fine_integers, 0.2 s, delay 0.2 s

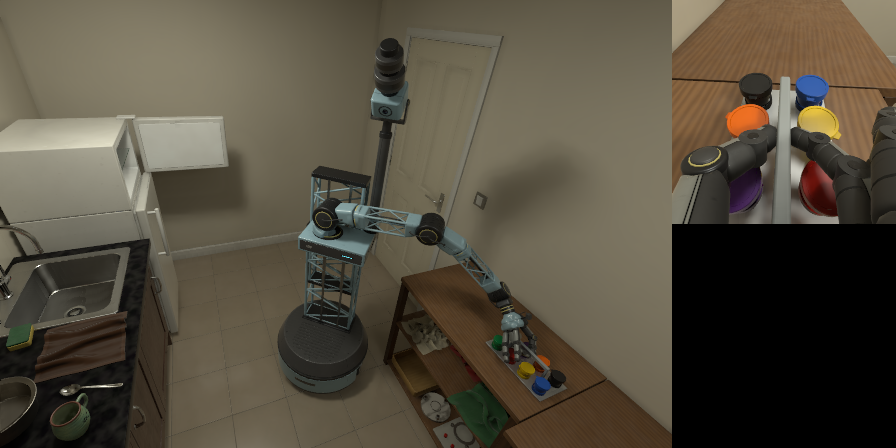R 233 1032 83, 64 58 -50, 67 -75 -1, 6, tips 0 -17 175, 30 104 173, 0 13 178, -30 106 171. Base. Camera 1417 460 1261, -81 -25 -53, -34 94 7
23328,103198,8295,-22890,-8672,-13156,647,0,-1664,17514,3034,10358,17302,0,1312,17754,-3034,10617,17078,0,0,0

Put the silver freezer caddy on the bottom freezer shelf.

23218,103160,8829,-22865,-8685,-13137,0,0,1878,15388,3034,10854,16914,0,-3706,14169,-3034,9793,17522,-1,0,3
